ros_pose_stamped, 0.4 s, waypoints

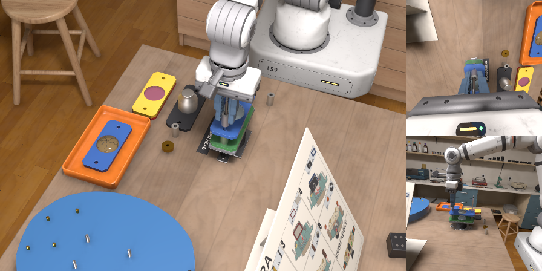R 560 -55 138, 1 0 -100, -4 -100 -1, 15. Camera 1325 142 1011, -61 -19 -76, -32 95 2
pose: {position: {x: 0.5598, y: -0.0549, z: 0.1378}, orientation: {x: -1.000, y: 0.018, z: -0.003, w: 0.002}}
gripper: {position: 0.0147}

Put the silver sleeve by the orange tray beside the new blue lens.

pose: {position: {x: 0.5594, y: -0.0555, z: 0.1217}, orientation: {x: -1.000, y: 0.018, z: -0.003, w: 0.002}}
gripper: {position: 0.0003}
